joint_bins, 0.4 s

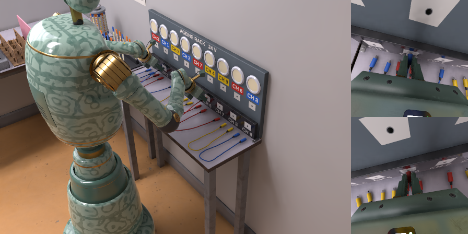R joints 36 14 -49 89 27 -87 76, 561 -97 59, 62 -1 -78, -2 -100 0, 11. L joints 38 44 -53 96 40 -66 68, 563 278 59, 63 0 -78, 0 -100 0, 11. Torso joints 342. Base. Camera -422 -1338 1149, 44 67 -60, 81 -58 -5

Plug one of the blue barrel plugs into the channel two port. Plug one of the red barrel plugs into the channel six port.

127 128 129 129 128 127 128 0 127 129 129 129 128 128 128 0 128 128 128 128
